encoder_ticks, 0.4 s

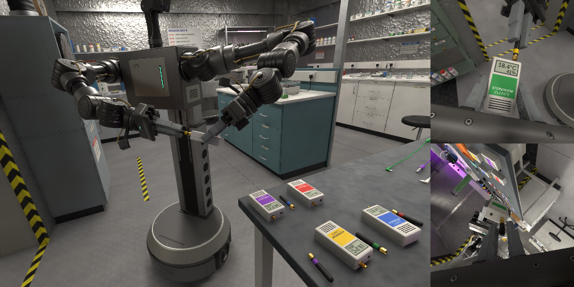R joints 92 -19 -120 67 17 19 -139, 431 364 1048, -25 93 -26, -45 -35 -82, 16. L joints 39 104 -55 116 -24 31 43, 417 455 1032, 47 -65 -59, -88 -33 -33, 44. Torso joints 733. Camera 897 736 1223, -82 -45 -35, -45 89 -7
3099,1829,680,2810,2238,2261,472,16,2493,3228,1420,3370,1780,2406,2539,44,733

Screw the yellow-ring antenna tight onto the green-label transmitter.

3100,1828,675,2810,2244,2258,457,0,2493,3229,1419,3370,1781,2407,2539,34,733
